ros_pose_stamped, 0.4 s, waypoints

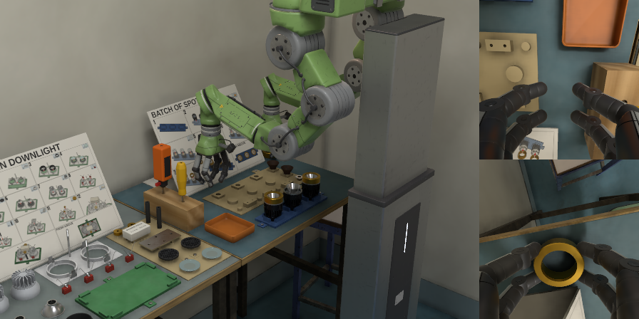R 540 -287 22, 0 0 -100, -98 18 0, 38, tips 19 -27 146, 18 28 146, -18 29 146, -18 -28 146. L 391 185 115, 0 0 -100, 0 100 0, 28, tips 18 22 147, 18 -22 146, -18 -22 146, -18 22 147. Base. Camera -932 1563 995, 61 -69 -39, -75 -66 0
right_pose: {position: {x: 0.5402, y: -0.2867, z: 0.0216}, orientation: {x: -0.640, y: 0.768, z: 0.000, w: 0.002}}
right_gripper: {position: 0.0384}
right_thumb: {thumb_x: 0.0191, thumb_y: -0.0267, thumb_z: 0.1456}
right_index: {index_x: 0.0184, index_y: 0.0277, index_z: 0.1461}
right_middle: {middle_x: -0.0184, middle_y: 0.0288, middle_z: 0.1458}
right_ring: {ring_x: -0.0184, ring_y: -0.0285, ring_z: 0.1461}
left_pose: {position: {x: 0.3905, y: 0.1852, z: 0.1151}, orientation: {x: -0.001, y: 1.000, z: 0.000, w: 0.001}}
left_gripper: {position: 0.0277}
left_thumb: {thumb_x: 0.0185, thumb_y: 0.0220, thumb_z: 0.1467}
left_index: {index_x: 0.0184, index_y: -0.0217, index_z: 0.1464}
left_middle: {middle_x: -0.0184, middle_y: -0.0221, middle_z: 0.1464}
left_ring: {ring_x: -0.0184, ring_y: 0.0222, ring_z: 0.1466}
base: {forward: 0.0000, left: 0.0000, turn_left: 0.000}

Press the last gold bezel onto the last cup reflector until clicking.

right_pose: {position: {x: 0.5090, y: -0.2734, z: 0.0542}, orientation: {x: -0.640, y: 0.768, z: 0.000, w: 0.002}}
right_gripper: {position: 0.0238}
right_thumb: {thumb_x: 0.0183, thumb_y: -0.0088, thumb_z: 0.1396}
right_index: {index_x: 0.0184, index_y: 0.0010, index_z: 0.1364}
right_middle: {middle_x: -0.0184, middle_y: 0.0017, middle_z: 0.1361}
right_ring: {ring_x: -0.0184, ring_y: -0.0001, ring_z: 0.1358}
left_pose: {position: {x: 0.3902, y: 0.1859, z: 0.1151}, orientation: {x: -0.001, y: 1.000, z: 0.000, w: 0.001}}
left_gripper: {position: 0.0290}
left_thumb: {thumb_x: 0.0189, thumb_y: 0.0215, thumb_z: 0.1461}
left_index: {index_x: 0.0184, index_y: -0.0222, index_z: 0.1462}
left_middle: {middle_x: -0.0184, middle_y: -0.0222, middle_z: 0.1464}
left_ring: {ring_x: -0.0184, ring_y: 0.0225, ring_z: 0.1466}
